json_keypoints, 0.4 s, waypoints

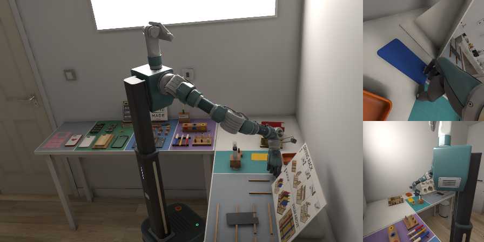R 364 -573 -4, -8 7 -99, -68 -73 0, 20, tips 17 22 107, 17 70 107, 6 44 74, -10 40 66, -21 39 59. Base. Camera -796 -1478 1115, 49 74 -46, 80 -59 -11
{"arm": {"points": [373.9, -581.7, 115.5, 377.5, -558.3, -3.8, 350.4, -587.5, -3.7], "thumb": [16.8, 22.2, 106.8], "index": [17.1, 70.5, 107.2], "middle": [6.3, 43.8, 73.9], "ring": [-10.2, 40.5, 65.8], "little": [-21.4, 38.7, 59.3]}, "base": [0.0, 0.0, 0.000]}

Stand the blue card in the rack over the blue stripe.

{"arm": {"points": [374.3, -579.9, 114.9, 373.2, -561.3, -4.3, 356.1, -579.8, -4.3], "thumb": [17.8, 36.7, 102.1], "index": [20.1, 54.1, 101.8], "middle": [6.3, 43.8, 70.9], "ring": [-10.2, 40.5, 62.8], "little": [-20.4, 38.9, 56.1]}}
